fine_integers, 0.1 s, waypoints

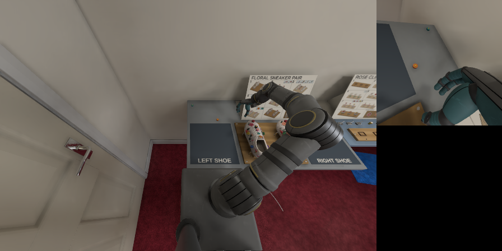R 506 -173 939, -26 -1 -96, 86 44 -24, 42, tips 12 12 104, 20 67 105, 5 67 105. Base. Head 0 56. Camera 11 158 1536, 56 0 -83, 0 -100 0
50609,-17264,93852,-15391,-24733,2232,4231,1241,1182,10432,1979,6657,10492,508,6689,10502,0,0,0,5,9781

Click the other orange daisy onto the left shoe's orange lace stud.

53394,-10409,90942,-12487,-28421,256,4186,1241,1136,10435,1989,6601,10491,510,6692,10498,-7,70,2,-85,9729
